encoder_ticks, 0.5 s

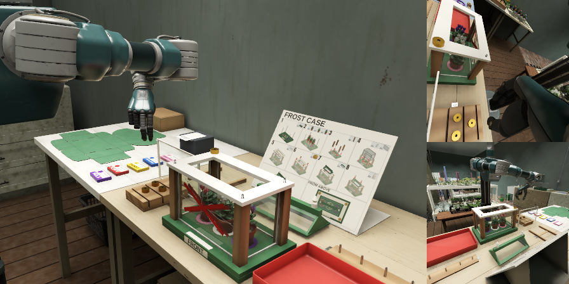R joints 83 -13 -98 67 -78 115 28, 415 144 231, 1 0 -100, -57 -82 0, 34, tips 15 22 124, 24 71 125, 6 71 125, -10 40 66, -21 39 60. Torso joints 858. Base. Camera -129 -849 565, 60 74 -30, 78 -63 1
2992,1904,935,2809,1161,3355,2363,34,15,22,124,24,71,125,6,71,125,-10,40,66,-21,39,60,858,0,0,2048

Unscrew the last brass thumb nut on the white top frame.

3012,2140,961,2843,1369,3158,2799,34,14,23,124,24,72,125,6,71,125,-10,40,65,-21,39,60,854,0,0,2048
